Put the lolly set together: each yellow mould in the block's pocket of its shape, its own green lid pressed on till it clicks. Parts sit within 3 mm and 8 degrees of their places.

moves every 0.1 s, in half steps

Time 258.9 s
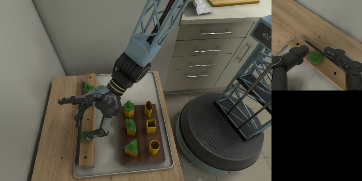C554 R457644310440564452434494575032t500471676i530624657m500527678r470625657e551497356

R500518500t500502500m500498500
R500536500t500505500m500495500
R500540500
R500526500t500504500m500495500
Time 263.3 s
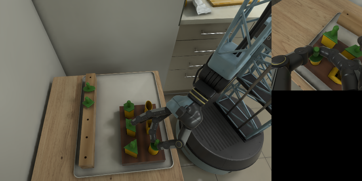C554 R520644300440564451434495575008t500482675i530595676m500513677r470598675e572483331

R500520500
R502516499
R502512499502500499500
hold
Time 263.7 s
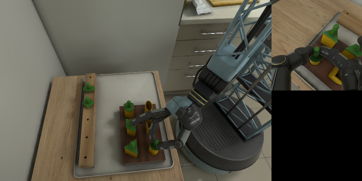C554 R520644300440563451434495575007t500483675i530595676m500514677r470598675e571485330

hold
R501506497t500514495m500477490r500499500
R502500499t500505498m500492497r500499500
Rt500499500m500500501r500501500
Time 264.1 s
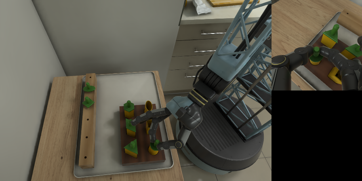C554 R520644300440564452434495575009t500482675i530595676m500515678r470597675e571485330

Rm500501500r500501500
R499502498t500499500
Rm500500499
Rt500497500m500502499
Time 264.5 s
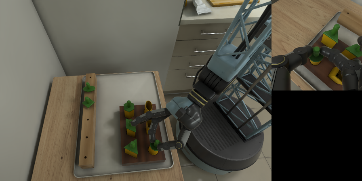C554 R520644300440564452434495575012t500481675i530595676m500516678r470599675e571485330

Rt500494500i500510495m500507500r500508495
Rt500492500i500517491m500508500r500514491
Rt500495501i500520488m500505501r500515490
R500496500i500516489r500516489
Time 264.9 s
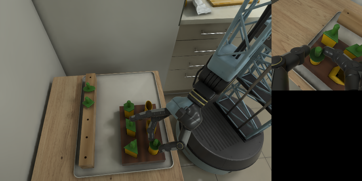C554 R520644300440564452434495575026t500474675i530612667m500523678r470612667e571485330

R500474500t500496500i500513490m500504500r500514490
R499448503t500497500i500510492r500510492
R483430513500506500500
R465426526500514500500r500503498
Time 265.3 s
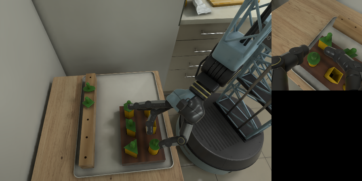C554 R517633301438564454436495577032t500471676i530623658m500527678r470621660e577476335

R444440538500522500500r500504496e540454528
R428460548500528500500i500501499r500503497e524476514
R418480554502532499500e508492504
R414490557502534499500e497504497
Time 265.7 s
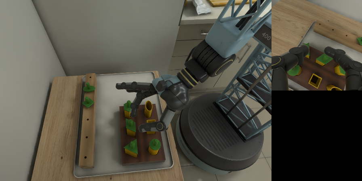C554 R501625312431564467454495588032t500471676i530624657m500527678r470624657e582470340

R414496557502534499500e492512490
R414500557502534499500e487518483
R413502558503534501500e485522476
R414504555501534502500e483528472
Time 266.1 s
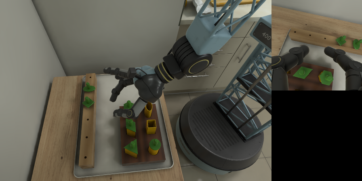C554 R483625325425564485476495597033t500471676i530624657m500527678r470624657e579472338

R414510555500534500500e481536465
R414514557502534499500e480542458
R416522554503534501500e474552452
R419532553503534501500e469564445
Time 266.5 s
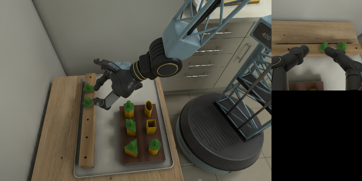C554 R465629338424565504501495600033t500471676i530624657m500527678r470624657e574481332

R426548547503530501500e464576443
R438562540502524499500e463584445
R460564525502516499500e468574459
R481554513503508501500e475556473
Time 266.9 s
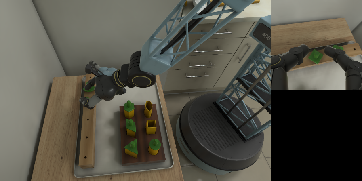C554 R453641345426565515516494599033t500471676i530624657m500527678r470624657e566496323

R494532507
hold
hold
hold
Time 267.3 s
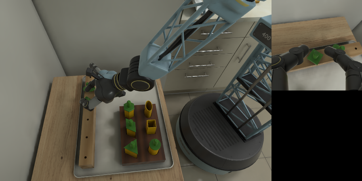C554 R453643345426565516516494598033t500471676i530624657m500527678r470624657e564500321

R500520500t500501500m500499500
R500536500t500504500m500496500
R500538500
R502526499t500504500m500496500
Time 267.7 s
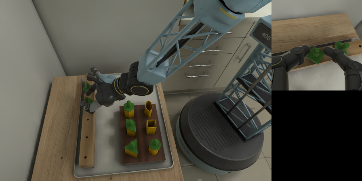C554 R453650346426565517516494598026t500474676i530624657m500524678r470624657e562504321

R502514499t500504500m500496500
Rt500504500m500496500
R500500500t500504500m500496500
Rt500504500m500496500
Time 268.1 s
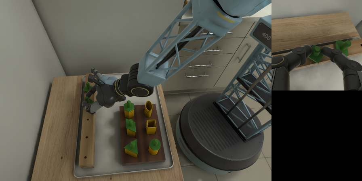C554 R453651345426565516516494598018t500478676i530624657m500520678r470624657e561506321

Rt500504500m500496500
Rt500504500m500496500
Rt500504500m500496500
Rt500501500m500499500
R500496500t500506498i500497502m500489496r500497502
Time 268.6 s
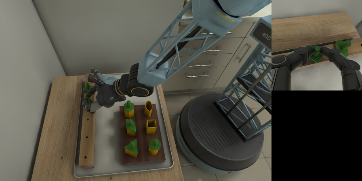C554 R453651345426565516516494598012t500481676i530624657m500517678r470624657e561506321

R500476500t500513494i500493506m500478490r500493506
R500452500t500520491i500493506m500470484r500493506
R502430499i500492506m500472485r500492506
R502420499t500520491i500492506m500471485r500492506
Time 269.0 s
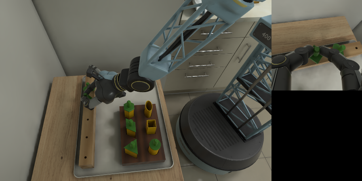C554 R453642345425565516516494599008t500483675i530617663m500514677r470617663e565499322

R508414497500498500500i500492506r500492506e545438507
R519416493500494500500i500492505r500492505e548434514
R538426482500488500500i500492505r500492505e546428532
R555438476500480500500i500492505r500492505e543424548
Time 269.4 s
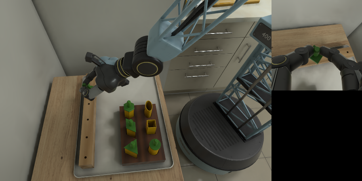C554 R457624343425565513511494599008t500483675i530607670m500514677r470607670e575484326

R567452469500474500500i500492505r500492505
R577464461500470500500i500492504m500471486r500492504
R582476457499468498500
R587482457499466498500
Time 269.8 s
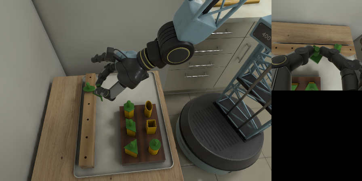C554 R473616335424565497491493599008t500483675i530598675m500514677r470598675e583470337

R589488457500466500500i500496501r500496502
R590494454498466501500
R591500452497464499500e516474537
R592506453499464498500e513482529
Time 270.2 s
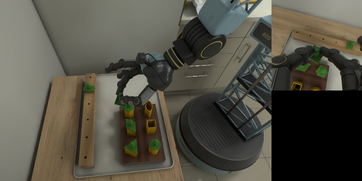C554 R493614325426564479467493594008t500483675i530594676m500514677r470595676e588463346

R588518455499464498500e501492521
R579530460499468498500
R555540471497476499500
R532544484497486499500
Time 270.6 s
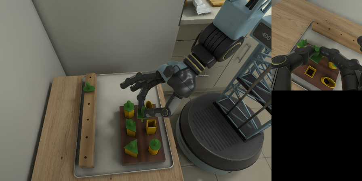C554 R509619316433565463447493585008t500483675i530594676m500514677r470594677e587463348

R512530493
R504512499
hold
hold
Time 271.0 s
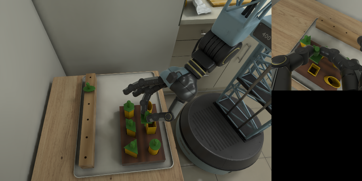C554 R511623315434565461445494583008t500483675i530594676m500514677r470594677e584466347

R517506513500498500500
R538516527499496498500
R537544525
R523572515498498501500
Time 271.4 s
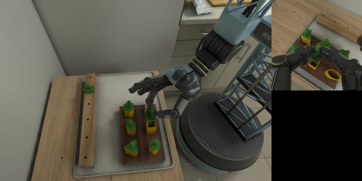C554 R517628319435565460444495582008t500483675i530594676m500514677r470594677e580468347

R508580505500498500500e432572465
R503566503e448564468
R503544501
R501532502
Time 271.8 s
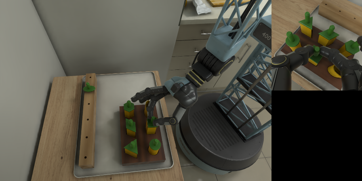C554 R518642320436565459443495582008t500483675i530594676m500514677r470594677e568481341

R498524501
R500522500
hold
R500516500
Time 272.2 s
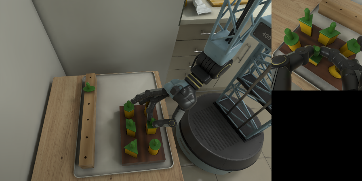C554 R518644320435564459443495582007t500483675i530594676m500514677r470594677e566484340

hold
hold
R500508500t500514494m500477490
R500502500t500505498m500492497
R500502500t500499500m500499500
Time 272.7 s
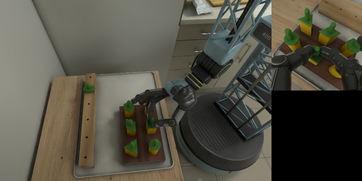C554 R518644320436565459443495582008t500483675i530594676m500515677r470594677e566484341

R500502500m500501500
Rt500499500
hold
Rt500497500i500504498m500503500r500504498
Rt500493500i500512494m500506500r500513493
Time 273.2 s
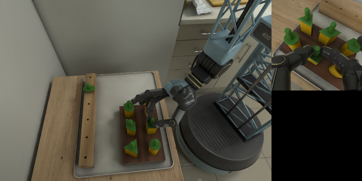C554 R518644320436565459443495582013t500481675i530594676m500517678r470595677e566484341

Rt500492501i500516491m500507500r500517491
R500484500t500496501i500520488m500503500r500517490
R500454500t500495500m500504500r500516489
R486434509500508500500t500496500i500510494m500504500r500513490
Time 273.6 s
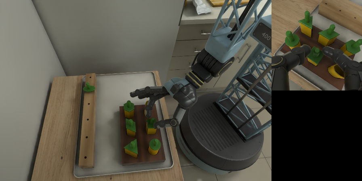C554 R518640320436565459443495582025t500475676i530615664m500523678r470614666e570479343

R462430525500520500500t500496500i500507495r500510492
R439446537500530500500i500507495r500506495e547456511
R427468546500536500500e528480494
R424486547502538499500i500504497
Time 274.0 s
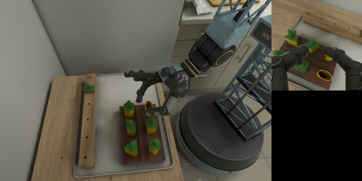C554 R506629328429565472460495591032t500471676i530624658m500527678r470624658e579470346

R422498548502540499500r500501499
R421500546502542499500
R422502548503542501500
R421500546503540501500
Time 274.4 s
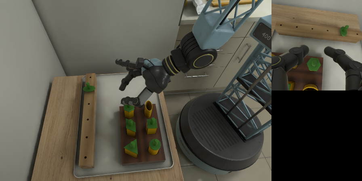C554 R489628338425565494488495599032t500471676i530624658m500527678r470624657e578473341

R422502548502542499500e496532444
R422502548502542499500e497540433
R421504546503542501500e495550423
R423508545503540501500e494562415
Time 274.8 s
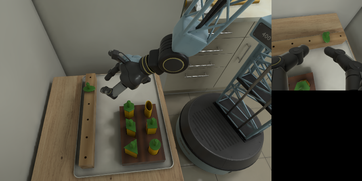C554 R472628350427566517518495598032t500471676i530623658m500527678r470625657e576480330

R428514541503536501500e495574406
R437516536503532501500e498584401
R454516525503522501500
R471516515503514501500
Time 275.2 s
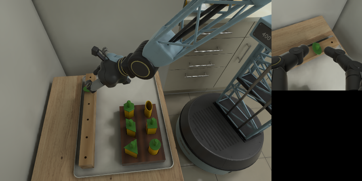C554 R459631358432566533539494592032t500471676i530623658m500527678r470625657e574494314

R481518513503512501500
R482518509500510500500
R481518511500510500500
R481518518503510501500
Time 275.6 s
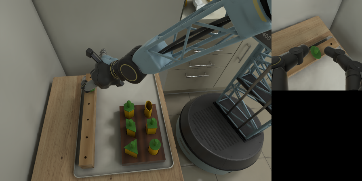C554 R455635361435566538547495588032t500471676i530623658m500527678r470625657e575506303

R481520511503508501500
R482526509500508500500
R484538510500508500500
R491540505
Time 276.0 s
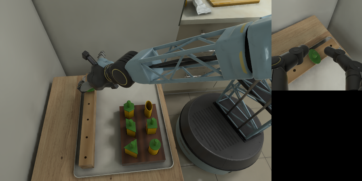C554 R451641363438566542552494585032t500471676i530623658m500527678r470625657e577527290

R496522500503502501500
hold
hold
R500500500
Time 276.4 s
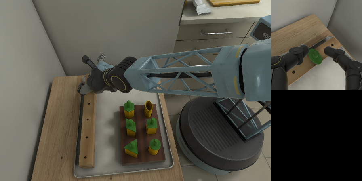C554 R451643363438565544553494585032t500471676i530623658m500527678r470625657e578533287

R501510502t500503500m500497500
R499526498t500504500m500496500
R499534496t500504500
R499530498t500504500m500496500
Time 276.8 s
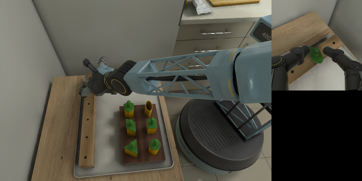C554 R451648363438565544553493585026t500474676i530623658m500524678r470625657e576535288

R500518500t500504500m500496500
Rt500504500m500496500
R500502500t500504500m500496500
Rt500504500m500496500
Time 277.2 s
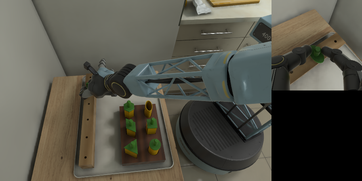C554 R451651363438565544553494585018t500478676i530623658m500519678r470625657e575536288

Rt500504500m500496500
Rt500504500m500496500
Rt500504500m500496500
Rt500503499i500501499m500495498
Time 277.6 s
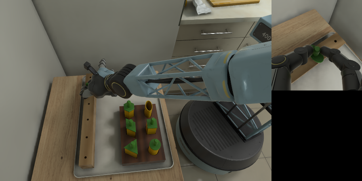C554 R451651363438565544553494585012t500481676i530623658m500517678r470625657e575536289

Rt500510496i500498502m500483493r500494505
R500486500t500517492i500494505m500472486r500493506
R500460500t500519491i500491507m500470485r500493506
R500434500t500520491i500490507m500470485r500492506
